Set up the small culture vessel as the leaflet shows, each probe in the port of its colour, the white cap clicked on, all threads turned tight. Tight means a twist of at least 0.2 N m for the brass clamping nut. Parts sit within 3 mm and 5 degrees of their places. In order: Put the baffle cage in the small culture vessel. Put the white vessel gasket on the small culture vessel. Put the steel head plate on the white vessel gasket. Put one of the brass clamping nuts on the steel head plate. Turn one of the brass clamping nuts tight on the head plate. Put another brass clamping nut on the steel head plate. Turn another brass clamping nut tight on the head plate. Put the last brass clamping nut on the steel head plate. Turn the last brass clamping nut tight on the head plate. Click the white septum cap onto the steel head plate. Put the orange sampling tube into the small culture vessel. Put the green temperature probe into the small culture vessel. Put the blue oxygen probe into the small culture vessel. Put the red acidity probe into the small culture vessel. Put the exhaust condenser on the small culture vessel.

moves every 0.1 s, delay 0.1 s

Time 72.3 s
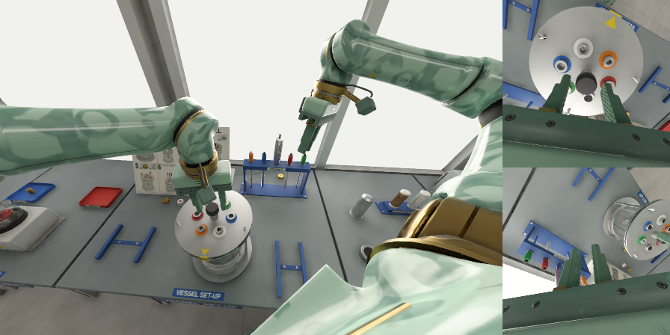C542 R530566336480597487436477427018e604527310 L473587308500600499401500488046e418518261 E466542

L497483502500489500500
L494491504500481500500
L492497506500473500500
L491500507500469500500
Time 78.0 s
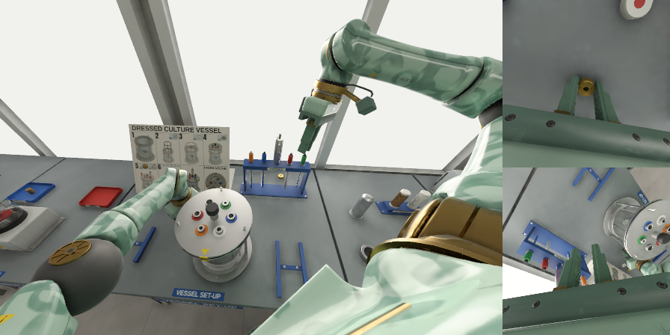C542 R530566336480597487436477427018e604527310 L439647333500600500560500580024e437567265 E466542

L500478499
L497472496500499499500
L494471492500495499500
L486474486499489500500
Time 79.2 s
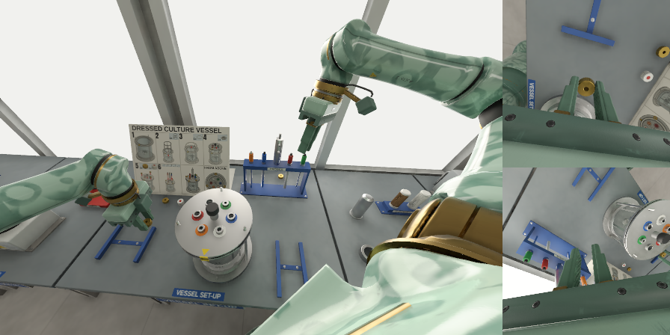C542 R530566336480597486436477427018e604527310 L418613311500600501498499600024e389545245 E466542

L520461482499467499500
L532463489499469500500
L539466494499472500500
L544468497499473500500
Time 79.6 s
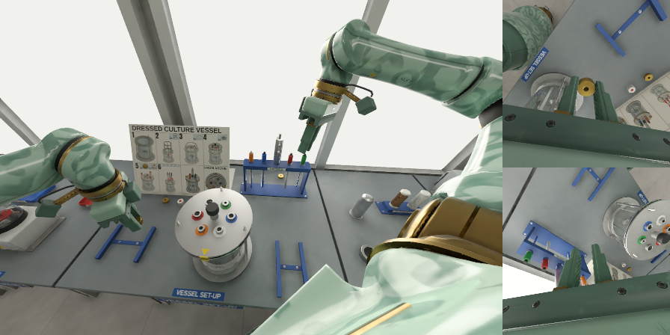C542 R530566336480597487436477427018e604527310 L426597303500600501451499587024e386537242 E466542

L545472497499475499500e519494519
L542483498500477499500e519502519
L537496498500479500500
L523507498500487500500
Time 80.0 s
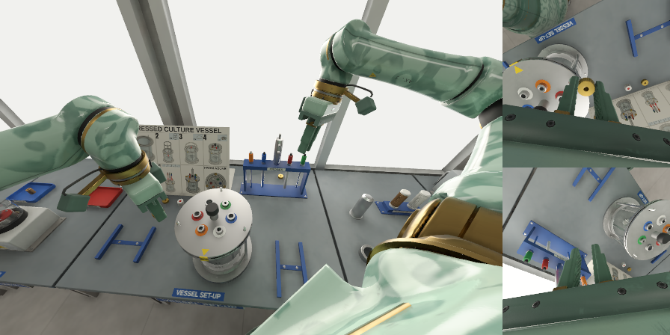C542 R530566336480597487436477427018e604527310 L445585302500600500422500562024e393535250 E466542

L509514499500495500500
L502511499
hold
L500500500
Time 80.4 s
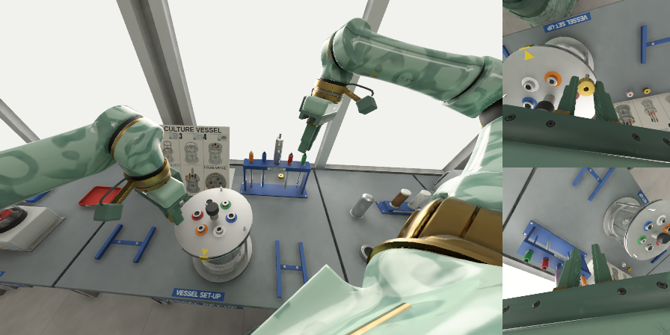C542 R530565336480597487436477427018e604527310 L451589301500600500415500552024e397538253 E466542

hold
L500501499
L499505500
L498509500
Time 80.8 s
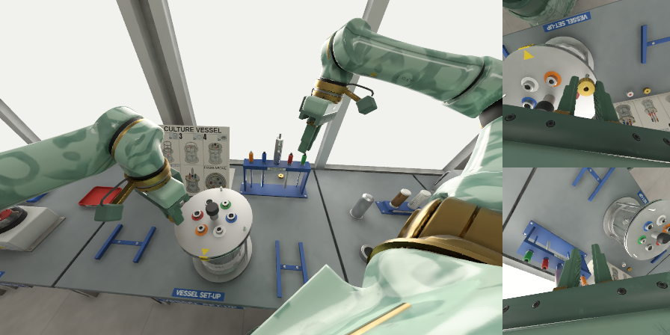C542 R530565336480597487436477427018e604527310 L451589301500600500415500552024e397538253 E466542

L499509500
L500507500
L500504500
hold
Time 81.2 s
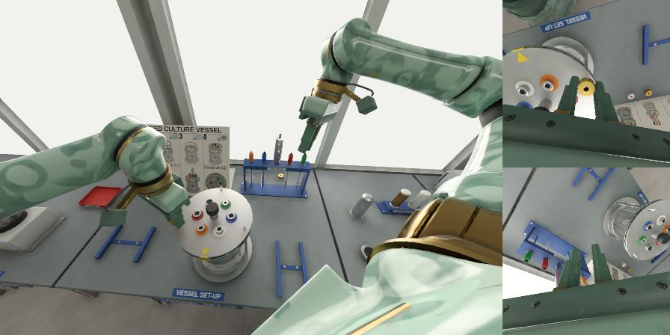C542 R530565336480597487436477427018e604527310 L451593301500600500415500552024e396541253 E466542

hold
hold
L500505500
L500509500500504500500
L500507500500522500500
